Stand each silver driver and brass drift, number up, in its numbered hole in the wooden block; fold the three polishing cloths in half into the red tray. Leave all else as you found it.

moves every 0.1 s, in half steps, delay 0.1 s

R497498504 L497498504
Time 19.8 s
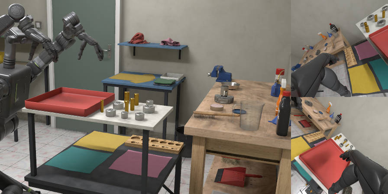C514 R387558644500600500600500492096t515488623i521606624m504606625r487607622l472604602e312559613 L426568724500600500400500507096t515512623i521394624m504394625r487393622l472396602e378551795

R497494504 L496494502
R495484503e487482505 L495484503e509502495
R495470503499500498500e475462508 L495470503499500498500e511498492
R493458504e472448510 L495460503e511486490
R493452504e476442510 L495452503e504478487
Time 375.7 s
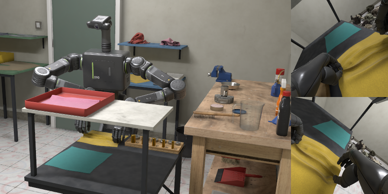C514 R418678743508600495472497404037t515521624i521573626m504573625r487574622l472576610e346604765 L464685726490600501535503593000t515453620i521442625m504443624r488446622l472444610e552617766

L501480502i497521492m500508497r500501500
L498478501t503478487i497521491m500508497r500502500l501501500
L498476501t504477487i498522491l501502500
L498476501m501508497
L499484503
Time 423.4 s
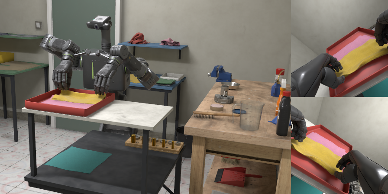C514 R406597671508598483472486405010t515534624i520559625m504559625r487558622l472560609e362555768 L448597656484598492535513593020t515471624i521436625m504436625r488436622l472434610e506595734

R499474512496500502500t500493500i501507500m500508500r500508500l500508500 L500472509496500502500t500507500i500492500m500493500r500492500l500492500
R499474512t500489500i500510500m500511500r500510500l501510500 L503474510m500494500
R499482507r500510500l500510500 L502482508m500495500
Ri500506500r500506500
R499498503
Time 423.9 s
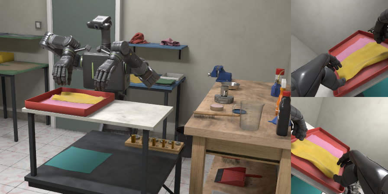C514 R405591673507598482472484405034t515522624i521571625m504571625r487572622l473573609e361552770 L449592658483598490534515593036t515478624i521428625m504428625r488427622l472425610e507593734

hold
R498496505t500498500i500502500m500502500r500502500l500502500 L498496505t500503500i500498500m500498500r500498500l500498500
R499492516t500495500i500504500m500505500r500505500l500505500 L501492515497500499500t500505500i500496500m500496500r500495500l500495500
R502488530t500496500i500504500r500504500 L504488529m500496500
R506484546499500503500 L509484547499500498500
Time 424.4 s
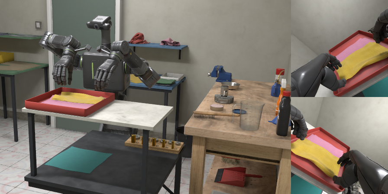C514 R406591674507598482473484405042t515519624i521575625m504575625r487576622l472578609e361551770 L449591659483598489534516593042t515481624i521425625m504425625r488424622l472422610e508593734

R507482562500502504500t500498500i500502500r500502500l500502500 L512482562500500496500t500502500i500498500m500498500
R510486576502502504500m500501500 L517484575500500496500r500499500l501499500e543506514
R512492588t500498500i500502500m500502500r500502500l500502500 L520490586t500502500i500498500m500498500r500498500l501498500
R515502594503500501500t500497500i500503500m500503500r500502500l500502500 L523502592501500497500t500503500i500498500m500498500r500497500l500497500
R517510593r500502500 L525512591503500496500i500498500m500498500
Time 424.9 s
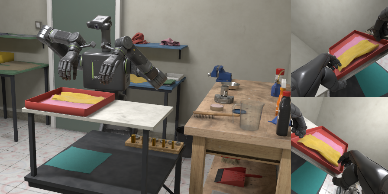C514 R408588693505598482472484405047t515516624i521578625m504578625r487579622l472581609e354543778 L454588677486598488534516593048t514484624i521422625m504422625r488421622l473419610e518595737

R515520585504500500500t500497500i500503500m500503500r500503500l500503500 L524520585t501503500i500497500m500497500r500497500l500497500
R512530575 L519532576504500500500
R509548556t500497500i500502500m500502500r500503500l500502500 L514548556t500503500i500497500m500497500r500498500
R504562538504500498500i500502500m500502500l500501500e494508497 L508562537504502498500r500498500l500499500
R502578521r500502500l500501500e497518486 L501578520505502497500t500502500i500498500m500498500l500498500
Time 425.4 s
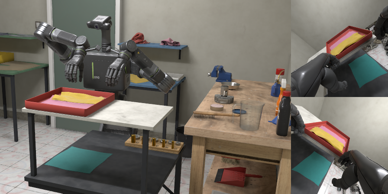C514 R412597711505599484472485405055t515512624i521582625m504582625r487583622l472585609e349540783 L459597696487599490534514593055t515488624i521418625m504418625r487418622l473415610e530602743

R498588510504500498500t500498500i500502500m500502500r500502500l500502500e501526477 L498588510t500502500i500498500m500498500r500498500
R498594505504498500500 L498592505504500500500
R497592504t500498500i500502500m500502500r500502500l500502500 L498594505t500502500i500498500m500498500r500498500l500499500
R496592505504500498500 L498594505502500499500
R496592505t501498500i500502500m500502500r500502500l501501500 L497592504504500498500t500502500i500498500m500498500r500498500l500498500e518534527
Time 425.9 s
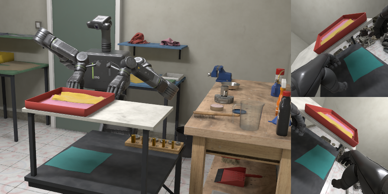C514 R412619713505599487472489405059t514510624i521584625m504584625r487585622l472587609e349547778 L459619698487599493535511593060t515490624i521416625m504416625r487415622l472413610e536614750

R497594506504500498500 L497594504
R497592504t500498500i500502500m500502500r500502500l500501500 L497592504502500499500t500502500i500498500m500498500r500498500l500498500
R496592500502500499500 L496594502502500499500
R495590496502500499500t500498500l500501500e512552471 L495590496504500498500
R490584485502500499500t500499500i500501500 L492584484t500501500
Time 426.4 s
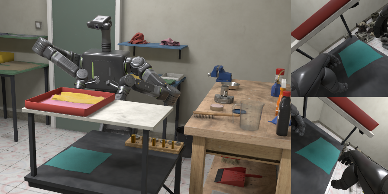C514 R411643714507599489472492404064t515507624i521586625m504587625r487587622l472589609e350561769 L459644698488599496535508593065t515493624i521413625m504413625r487413622l472412609e540624757

R485576472502500499500e498568479 L486576469502500499500e493518504
R480570454504500498500e489578483 L480570454502500499500e465528489
R474562441e497568486 L476560441502498499500e451530480
R473556435502500499500e504560487 L472558433504498498500
R476552432502500499500e503570489 L475550430
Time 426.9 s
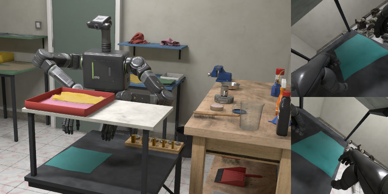C514 R408664704507599492472495404066t515507624i521587625m504587625r487588622l473589609e350577764 L455665688489599499535505593066t515493624i521413625m504413625r487413622l473412610e533631757

R475546427e504580491 L472546429502500499500
R472540424502500499500e511572494 L471538423
R467534420 L469532419
R469524419 L471524418500500500500
R473518426499500498500 L473518426
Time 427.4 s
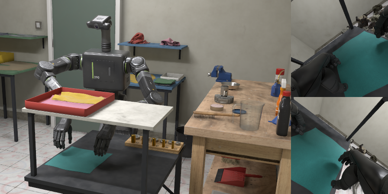C514 R400677682508600495472498404066t515507624i521587625m504587625r487588622l473589609e353594762 L448678666490600501535502594066t515493624i521413625m504413625r487413622l473412610e515633748

R478514437 L476512436499500498500
R484508452 L482508453
R488504468 L486504469
R494500485 L493500483
R498498496500502500500
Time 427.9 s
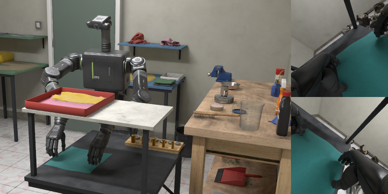C514 R395681668509600495472498404066t515507624i521587625m504587625r487588622l473589609e363603760 L443682652491600502535501594066t515493624i521413625m504413625r487413622l473412610e497628742

R501496502 L499496503
hold
hold
hold
R498504501 L500504500
R497512499 L498510496
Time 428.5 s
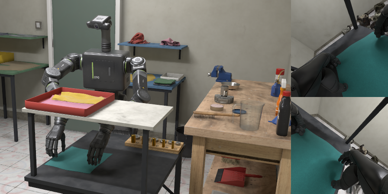C514 R395681668509600496472498404066t515507624i521587625m504587625r487588622l473589609e364603759 L443682652491600501535502594066t515493624i521413625m504413625r487413622l473412610e496627741

R497514499 L498512496
R497512499 L498508496
R498506501 L498506501
R499504503 L498502501500500500500
hold
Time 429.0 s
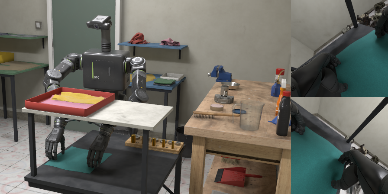C514 R395685667509600496472498404066t515507624i521587625m504587625r487588622l473589609e366606759 L443685650491600502535502594066t515493624i521413625m504413625r487413622l473412610e493627741

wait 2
R499500503 L499500503
R499502503i500499500r500498500l500499500 L500502504r500502500l500500499
Rt500505500i500496500m500499500r500494500l500494500 Lt500495500i500503500m500501500r500506500l500504500
Rt500510500i500494500m500498500 Lt501490500i500505500m500503500l500504499
Rt500512500i500494500m500497500r500495500 Lt501488500i500506500m500504500
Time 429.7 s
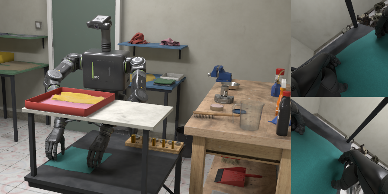C514 R395685667509600495472498404066t515506624i521587625m504587625r487587622l473588610e366607759 L443685650491600502535502594066t515494624i521413625m504413625r487414622l473414610e492627741

Rt501514499i500494500m500495500r500497500l500498499 Lt501486499i500506500m500505500r500503500l499501498
Rt501514499i500494500m500494500r500496500l500497500 Lt501484499i500507500m500506500r500503500l499502499
Rt500509499m500494500r500495500l500495500 L500502500t500489499r500505500l500504500
Rt500503500i500496500m500494500r500494500l500494500 Lt500495500m500506500r500506500l500505500
Rm500493500r500494500l500494500 Li500502500m500507500r500506500l500506500
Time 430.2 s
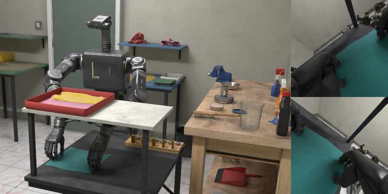C514 R395685667509600495472498404043t516522624i521577625m504583625r487578622l473580609e366607759 L443685650491600502535502594044t516479624i521423625m504417625r487421622l472420609e492627741

Rt500499500r500495500 Lt499500500r500505500
Rt499499500l500497500 Ll500503500
Rt499497500i500502500m500498500r500501500l500501500 Lt500502500i500499500m500502500r500499500l500499500
Rt499493500i500505500m500501500r500506500l500506500 Lt500506500i500496500m500499500r500493500l500494501
Rt500491500i500507500m500503500r500509500l500508500 Lt500508500i500493500m500497500r500490500l500491500
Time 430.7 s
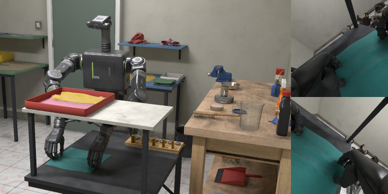C514 R395685667508600495472498404041t515521624i521575625m504579625r487573622l473574609e366607759 L442685650491600501535502594042t515480624i521425625m504421625r487428622l472426609e492627741

Rt500492500m500503500r500508500l500507500 Lt500508500m500497500l501494500
Rt500493500m500503500l500505500 Lt500508500i500494500m500497500l500496500
Li500498500m500497500
Rt500495501m500503501 Lt499507500m500497500
Rt500499501m500501501r500498500l500498500 Lt499502501i500503500m500500501r500502500l500502500
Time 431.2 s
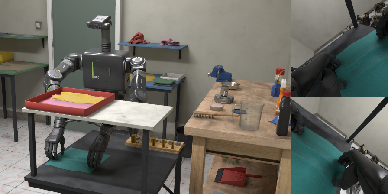C514 R395685667509600495472498404053t515513624i521581625m504581625r487582622l472584609e366607759 L443685650491600501535502594054t515487624i521417625m504419625r487418622l472416610e492627741

Rt500501500i500499500 Lt500496500i500502500m500501500r500506500l500506500
Rt500506500i500497500m500499500r500494500l500494500 Lt500490500i500504500m500502500
Rt500511499i500495500m500498500 Lt501485498i500505499m500504499
Rt500511499i500495500m500497500 Lt500487499i500505500
Rt500508499m500496500r500497500l500497500 Lt500492499r500502500l501502500
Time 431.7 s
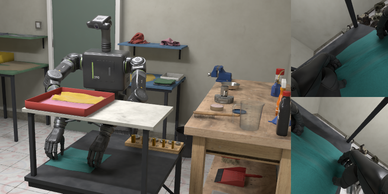C514 R395685667508600495472498404046t515519624i521578625m504581625r487577622l472578609e366607759 L443685650491600502535502594043t516479624i521422625m504421625r487424622l472422610e492627741

Rt500502500i500497500m500495500r500496500l500496500 Lt500498500m500503500r500504500l501504500
Rr500495500l500496500 Lt499500500
Rt500498501i500499500 Lm500502501r500503500l500503500
Rm500496500l500498500 Lt500501501r500502500
R501502506498500501500m500496500r500498500l500498500 L500500504498500501500t500502501
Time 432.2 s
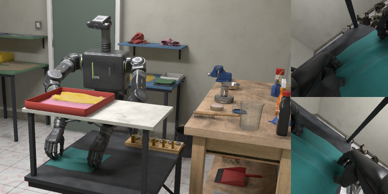C514 R395685667508600495472498404039t515523624i521574625m504579625r487572622l472574609e366607759 L443685650491600501535502594038t515477624i521424625m504424625r487428622l473426610e492627741

R502500508490500503500 L501500506490500503500m500501500r500501500l500501500
R501498511480500506500m500497500 L504498507479500507500t500501500m500502500r500501500l500502500
R502496512473500509500t500497500r500501500l500501500 L504498512472500510500t500502500m500501500r500499500l500500499
R505496513472500510500t499498500i500498500m500497500l500502500 L506498515472500510500t499500500i500503500m500502500
R505498513477500508500t499502500m500499500r500499500l500499500 L504498516479500507500t500497500i500502500m500501500r500501500l500501500
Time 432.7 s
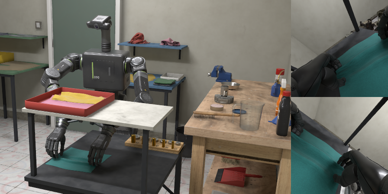C514 R395684668503598480472482406035t516524624i521574625m504574626r487571622l472572609e363604760 L443684651486598486535518592037t516477624i521425625m504425625r487429622l473427609e500632744

R504500512t500509498i500495499m500497499 L502500512488500504500t500489498i500506499m500503499
R501502506505500497500t501515497i500492499m500496499r500498500l500497500 L501502506506500499500t501482495i500510498m500506499r500503500l500502500
R497502499520500492500t501510498i500494499r500498500 L499504498521500493500t501486496m500505499l500502500
R497502495527500491500t500503500i500497500r500497500l500497500e512508498 L497502495527500491500t500495499i500504500r500503500l500503500
R498504496525500492500t499485503i500505502m500501501r500503500l500503500 L496500497525500492500t499517504i500494502m500498501r500497500l500497500
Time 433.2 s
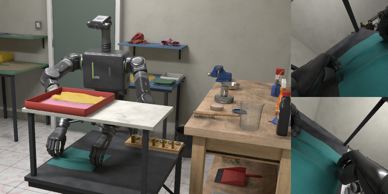C514 R395685669504598482472484405016t516537621i521566624m504570625r487568622l472570609e361604760 L443685652486598489535515593011t516460620i521435624m504431624r488431622l472430609e503634746

R497502499520500494500t499485503i500505501m500502501 L497498499519500493500m500497501
R498498501513498495500t499485503 L498498501513500495500t499515503
Rt499490501 Lt499511502
R500500504502500499500t499491501 Lt499509502
Lt500508501m500499501
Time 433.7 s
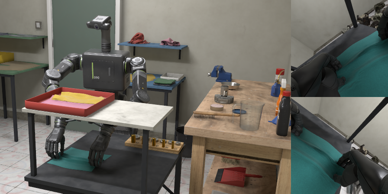C514 R395685669508600495472498404033t515523624i521571625m504571625r487572622l472573609e364606760 L443685652490600501535502594031t515475624i521429626m504429625r487428622l472426609e495629742

Rm500501500 Lt500508501
R499498503t499496500 L499498503
hold
Rt499497500
hold
Rt499499500m499501500 Lt500502500
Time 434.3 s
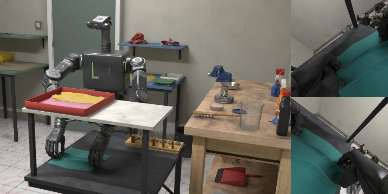C514 R395685669508600495472498404037t515519624i521571625m504571625r487572622l472573609e364606760 L443685652491600502535502594037t515481625i521429626m504429626r487428622l472426609e495628741

Rt499500500
R499496503t499499500i500502500m499502500r500502500l500502500 L501496502t500501500
R499490503 L502490504
R500484504t500499500m500502500 L500484504t499502500i500498500m500497500r500498500l500498500
R501478506t500501500m501500500 L499478507t500500499m500498500
R501480511t501499500i500503500m501502500r500503499l500503500 L503478510t500501500i500496500m500497500r500497500l500496500
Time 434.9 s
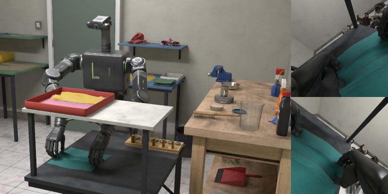C514 R395684669508600495472498404039t514519624i521573625m503573625r487574622l472575609e363605760 L443684652491600502535502594038t515481625i521428626m504428626r487428622l472426609e496628742

R503484514 L506484515t500501500m500498500r500497500
R503490514 L506492520t500501500
R503496510 L503498514l500499500
R502500508 L500502509
hold
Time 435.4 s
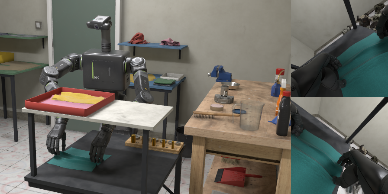C514 R396681671508600495472498404043t515518624i521576625m504575625r487576621l472578609e361602760 L444681655490600501535502594043t515482624i521424626m504425626r487424622l472422609e501630743

hold
hold
Rt500502500r500498500l501499500 L499496498t500497500i500503500m500503500r500503500l500503500
R498498501t500507499i500497500m500499500r500497500l501497500 L498496496t501494499i500504499m500502499r500507500l500507500
R500500500t500503500i500498500m500498500r500498500l500498500 L497498495t500498500i500503500m500503500r500502500l500502500
R500502500t500505499i500497500r500498500 L497502495t500496500i500504500m500505500r500504500l500504500
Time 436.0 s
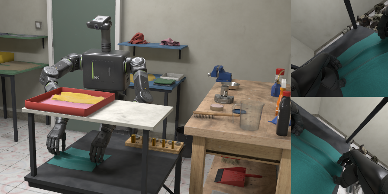C514 R396681671508600495472498404040t515520624i521575625m504575625r487575621l473577609e360602760 L444681654490600501535502594038t515480624i521427626m504427626r487427622l472425609e500629742

R501504502t501512498i500494499m500496499 L496504497t500498500i500501500m500501500
R499506503t500498500i500499500m500499500 L498506501t501486497i500508498m500504498r500506500l500505500
R499508503 L499508503t500501500i500501500m500501500r500502500l500501500
R499508503 L499508503t500495499i500504500m500503500r500505500l500505500
R499508503t499495501 L499506503t500491498i500506499m500504500
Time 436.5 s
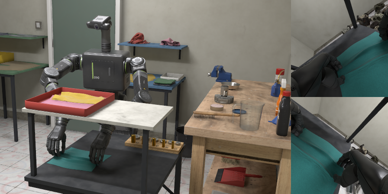C514 R396683671508600495472498404033t516524624i521572625m504572625r487573621l472576609e361603760 L444683653490600501535502594024t516471623i521433624m504431624r487432622l472430609e498629742

R499510503 L501506502t501486497i500508498m500505499r500504500l500504500
R498508501 L499506503t500492498i500505499r500503500l500503500
R498504501t500501500 L499504503t500499500i500501500r500503500l500503500
Lt499504501i500499501m500501500r500503500l500504500
Lt499505502i500498501
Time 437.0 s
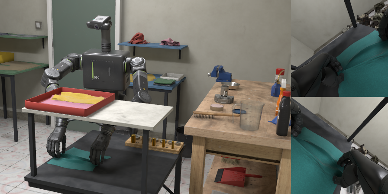C514 R396685671508600495472498404038t515519625i521572625m504573625r487573621l472576609e362605760 L444685653490600501535502594011t517464621i521439624m504436624r487438622l472436609e497630742

Rt500502500 Lt499505502i500498501m500500501r500502500
Lt499505502
Rt499503499 Lr500502500l501501500
Lm500501501
hold
Rt500504500i500498500m500498500r500498500l500498500 Ll500501500
R500500504t501506500i500497500m500499500r500495500l500494500 L499498503r500501500
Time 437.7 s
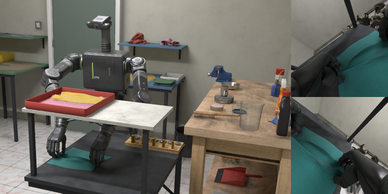C514 R396685671508600495472498404037t515520624i521572625m504573625r487573621l472576609e362605760 L444685653490600501535502594017t516469624i521437625m504437625r487441622l473439609e497630742

Rt501517497i500492499m500496499 L500494504
R500500504t503527492i499487497m500493498r500495500l500495500 L499490503t499503500i500498500m500498500r500497500l500497500
Rt503527491i499487496m500491498r500496500l500496500 L501484502i500497501m500497500r500493500l500493500
R498496505t502517494i499489497m500492499r500495500l500495500 L499476503t500507501i500492501m500492500r500491499l500491500
R499496507i500493498m500493499r500496500l501495500 L501476506t500503500i500496500m500496500r500492500l500492500
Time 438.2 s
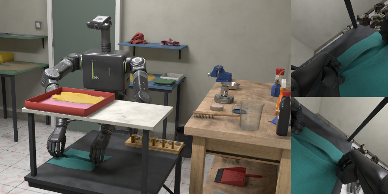C514 R396686671508600495472498404002t517545618i520560623m504565623r487566621l472568609e362605760 L444683653490600501535502594022t515472624i521435625m504435625r487437622l473435609e498629742

Rt500507498i500492498r500496500 L501478506t500507501i500493500m500493500r500490500l500491500
Rt500509497i500490497m500495499r500496500l500496500 L501484506t500502500i500499500m500499500r500496500l500496500
R500498504m500495499r500496500 L501486506t500506500i500494500m500495500r500493500l500493500
R501498506t500510496i500489497m500494499l500497500 L501490506
Ri500488497r500497500l500497500 L501492506
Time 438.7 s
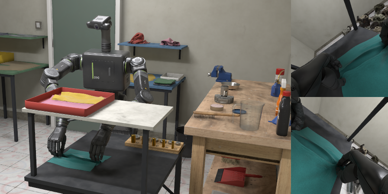C514 R396685672508600495472498404000t517546619i521560624m504562624r487560621l472562609e361605760 L444679654490600501535502594037t515479624i521427626m504427625r487427622l472424609e500629742

Rt500511495m500493498 Ll500499500
Rt501512495i499487496r500498500l500498500 Lm500499500
Rt501513495m501493498r500498500l500498500
Ri499486495
Rt501514494m501492497r500498500l500498500
L499496503
Ri500485495
Rr500499500l500499500
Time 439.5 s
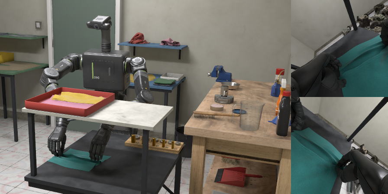C514 R396685672508600495472498404000t517546620i520559625m504560625r487555621l472557609e361604760 L444678655490600501535502594042t515481624i521425625m504424626r487424622l472422609e501629742

Rt501515493m500491497
Ri499485494
Rr500499500l500499500
Ri499484494
Rt501516493
R500500504
R500496504m501491497r500499500
R500492504l501499500
R502486504t501517492m501490496
R502480504i499483494
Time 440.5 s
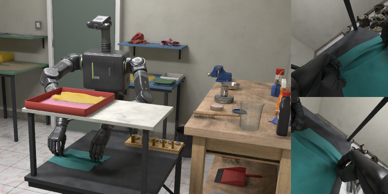C514 R396684672508600495472498404000t518545621i521559626m504559626r487553621l472555609e361604760 L444678655490600501535502594042t515481624i521425625m504424626r487424622l472422609e501629742

R501476506r500499500l500499500
R499474507
R499476507i498483493m500490496
R499476507t500518492l500499500
R502480508
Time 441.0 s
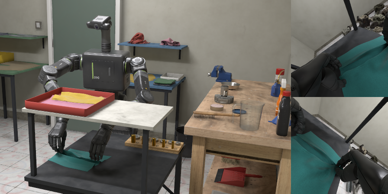C514 R397679673508600495472498404000t518545621i522558626m504559626r487552621l473554609e359600760 L444678655490600501535502594042t515481624i521425625m504424626r487424622l472422609e501629742

R500484504t501519491r500499500
Ri499482493m501490495
hold
R499498503
hold
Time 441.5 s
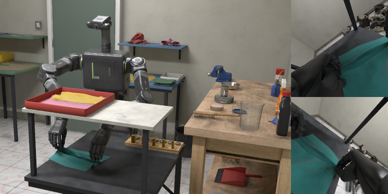C514 R397676674508600495472498404000t517545621i519559626m503558626r487551621l473553609e357598760 L444678655490600501535502594042t515481624i521425625m504424626r487424622l472422609e501629742

hold
L499498503t500501500
L491502500500504500500t500503500i500497500m500497500r500497500l500497500
L483506498500508500500
L478510496498510501500t500505500i500495500m500495500r500495500l500495500
L478514498498508501500t500502500i500498500m500498500r500498500l500498500
L484518499t500503500i500497500m500497500r500497500l500497500
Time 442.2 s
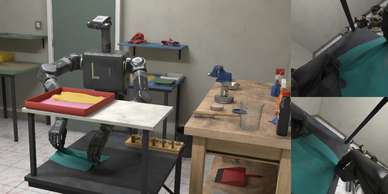C514 R397676674508600495472498404000t517545621i519559626m503558626r487551621l473553609e357598760 L441680654490600502539502592048t515484624i521421625m504421626r487421622l472419609e498629742

L489518501500502500500
L496516502m500499500l500499500
L497510504
L499504503
Lt500503500i500498500m500498500r500498500l500498500
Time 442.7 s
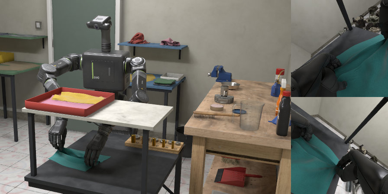C514 R397677674508600495472498404000t517545621i519559626m503558626r487551621l473553609e357598760 L439685653490599502541502591054t515487624i521419625m504419626r487418622l472416609e494629742

Lt500504500i500497500m500496500r500497500l500497500
L499500503
Lt500503500m500496500
Lt501504500i500498500m500496500r500498500l500499500
Lt501507500i500497500m500494500r500497500l501499500
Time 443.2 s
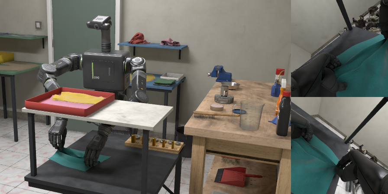C514 R397676674508600495472498404000t517545621i519559626m503558626r487551621l473553609e357598760 L439685653490599502541502591059t514489624i521416625m504416625r487415622l472413609e493629742

Lt501508500m500494500l501499500
Lm500495500l500498500
Lt500507500i500498500m500496500r500498500l500498499
Lt500508500i500496500m500495500r500496500l500496499
Li500497500r500497500
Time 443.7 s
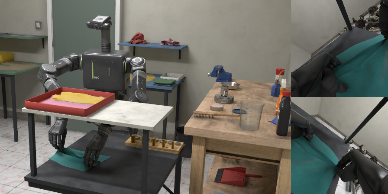C514 R397677674508600495472498404000t517545621i519559626m503558626r487551621l473553609e357598760 L439685653490599502541502591070t515496625i521412625m504409625r487412622l473411609e493629742

Lt500506499
Lt500507499i500497500m500495500r500496500l499495498
hold
Lt500505500i500495500m500494500r500495500l500495498
L501498502t500500501i500496500m500493500r500496500l500495498
